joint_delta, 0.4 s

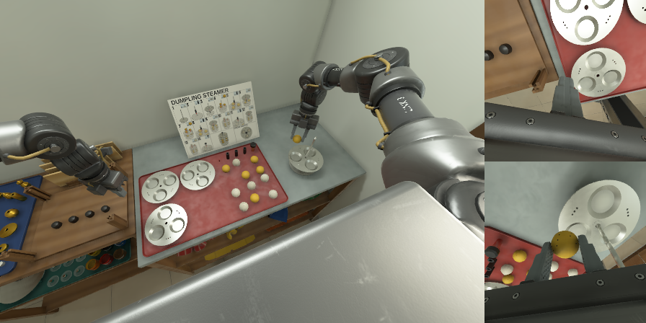R joints 89 41 -126 55 -65 30 -28, 551 -485 143, -15 15 -98, -71 -71 0, 40. L joints 96 33 -116 100 -67 1 -55, 521 267 187, 0 0 -100, -50 -87 0, 0. Torso joints 860. Base. Head -22 54. Camera 118 -27 745, 54 -22 -81, -37 -93 0

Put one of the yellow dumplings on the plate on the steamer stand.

R447557485476549501440494 L499500500497501501497501 B500500500 E500500
